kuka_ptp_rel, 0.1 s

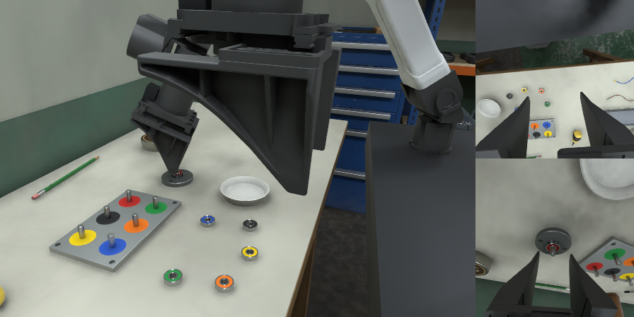R joints 22 35 91 29 91 4, 493 -125 37, 39 15 -91, -30 95 2, 45. L joints 36 0 98 82 91 34, 237 144 205, 1 2 -100, 4 100 2, 75. Camera 217 369 302, 28 -86 -42, -95 -31 1

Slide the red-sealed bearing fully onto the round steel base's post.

R: PTP_REL {A1 -0.05, A2 -2.41, A3 0.18, A4 1.58, A5 0.02, A6 -0.05}
R: GRIP(44.5)
